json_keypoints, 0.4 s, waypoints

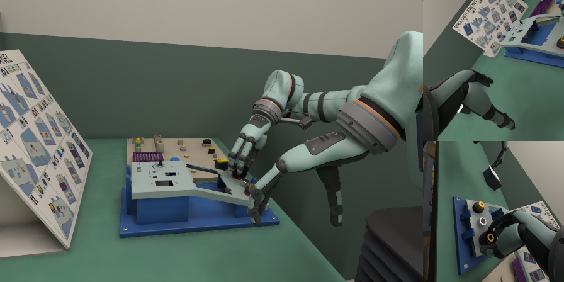R 499 -148 54, 24 2 -97, 67 72 18, 34, tips 13 16 104, 21 62 105, 5 62 105. L 503 132 104, 0 0 -100, -99 15 0, 81, tips 13 10 103, 17 -88 105, 3 -88 105. Base. Camera 661 447 294, -15 -94 -29, -99 13 7
{"right": {"points": [470.2, -150.2, 170.4, 481.4, -167.2, 49.1, 517.3, -128.7, 58.9], "thumb": [12.6, 16.0, 104.4], "index": [21.2, 62.1, 104.8], "middle": [4.6, 62.3, 105.1]}, "left": {"points": [502.5, 132.5, 223.9, 453.2, 139.5, 103.7, 552.7, 124.5, 104.1], "thumb": [12.8, 9.6, 103.2], "index": [17.2, -88.1, 104.6], "middle": [3.2, -88.2, 105.1]}, "base": [0.0, 0.0, 0.000]}

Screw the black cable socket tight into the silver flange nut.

{"right": {"points": [471.2, -151.0, 170.5, 502.3, -174.8, 53.9, 499.1, -120.8, 54.6], "thumb": [12.3, 15.6, 104.4], "index": [20.2, 62.1, 104.8], "middle": [5.6, 63.4, 105.1]}, "left": {"points": [502.9, 132.8, 223.5, 453.6, 139.8, 103.4, 553.0, 124.7, 103.7], "thumb": [12.6, 10.4, 103.1], "index": [17.3, -88.1, 104.6], "middle": [3.3, -88.3, 104.9]}}
